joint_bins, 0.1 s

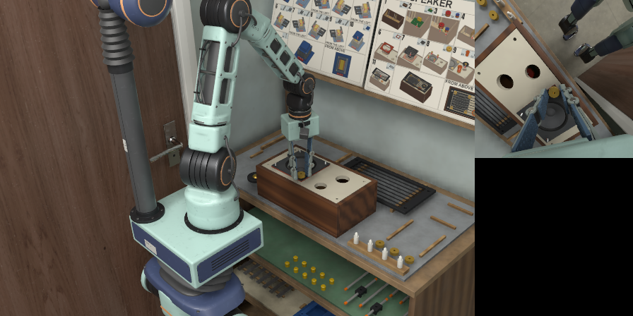R joints -23 17 -16 127 8 38 114, 397 52 151, 0 0 -100, -92 39 0, 31. Torso joints 379. Base. Camera -675 -999 1090, 54 67 -51, 75 -65 -7

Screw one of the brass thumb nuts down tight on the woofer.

135 128 136 128 124 128 91 57 128 128 128 128
